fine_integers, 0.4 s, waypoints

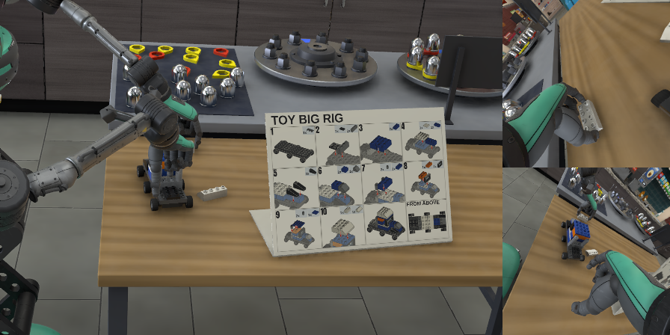R 423 -132 143, 0 0 -100, 35 94 0, 51, tips 15 2 124, 15 92 125, 6 44 74, -10 40 66, -22 39 60. L 487 293 19, 0 0 -100, -100 -9 0, 38, tips 15 -10 124, 15 -83 125, 6 -43 69, -10 -40 61, -21 -39 55. Base. Camera 350 -1650 969, 15 88 -46, 99 -12 8
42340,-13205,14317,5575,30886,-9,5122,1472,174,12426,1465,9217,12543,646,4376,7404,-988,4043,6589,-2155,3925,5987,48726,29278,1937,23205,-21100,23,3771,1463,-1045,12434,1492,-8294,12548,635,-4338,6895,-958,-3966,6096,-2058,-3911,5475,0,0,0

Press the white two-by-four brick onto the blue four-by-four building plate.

42339,-13218,14314,5575,30885,-9,5109,1477,183,12428,1461,9210,12543,644,4374,7370,-988,4043,6591,-2149,3932,5951,48588,28392,4592,23254,-21044,20,2310,1610,-3432,12066,1695,-5951,12168,635,-4340,6550,-951,-4058,5780,-2064,-4014,5211,9,-15,-2
